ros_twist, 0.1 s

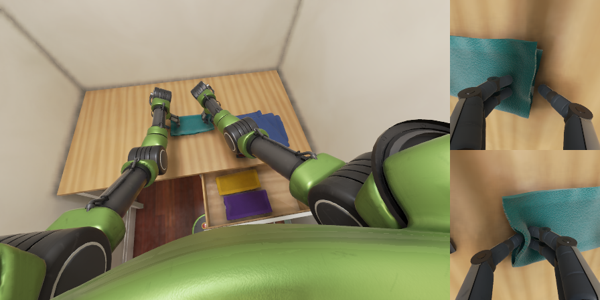R 685 -44 843, 3 22 -97, 3 97 22, 7, tips 0 -12 145, 12 12 147, -12 11 146. L 693 174 843, 2 -22 -97, 4 97 -22, 42, tips 0 30 145, 12 -29 146, -12 -29 147. Base. Head -12 64. Camera 95 -12 1643, 43 -9 -90, -21 -98 0

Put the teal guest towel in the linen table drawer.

right_twist: {linear: {x: 0.000, y: 0.000, z: 0.000}, angular: {x: 0.00, y: 0.00, z: 0.00}}
right_gripper: {position: 0.000}
right_thumb: {thumb_x: 0.000, thumb_y: 0.000, thumb_z: 0.000}
right_index: {index_x: 0.000, index_y: 0.000, index_z: 0.000}
right_middle: {middle_x: 0.000, middle_y: 0.000, middle_z: 0.000}
left_twist: {linear: {x: -0.001, y: -0.010, z: -0.001}, angular: {x: 0.00, y: 0.00, z: 0.00}}
left_gripper: {position: 0.033}
left_thumb: {thumb_x: 0.000, thumb_y: -0.010, thumb_z: 0.000}
left_index: {index_x: 0.000, index_y: 0.000, index_z: 0.000}
left_middle: {middle_x: 0.000, middle_y: 0.000, middle_z: 0.000}
cmd_vel: {linear: {x: 0.000, y: 0.000}, angular: {z: 0.00}}
head: {pan: 0.00, tilt: 0.00}
